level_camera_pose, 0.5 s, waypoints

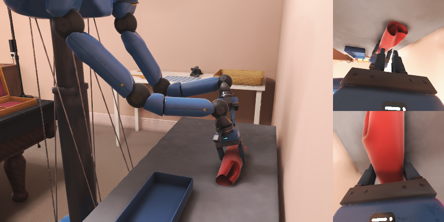R 268 535 1064, 29 95 -11, -89 31 33, 70. L 284 436 1239, 1 70 -71, 99 -10 -8, 22. Base. Camera 568, 0 29 96, 100 1 0
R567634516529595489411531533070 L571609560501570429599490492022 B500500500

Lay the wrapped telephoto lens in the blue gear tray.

R565624514529595490411531534060 L571609559501570429599490491022
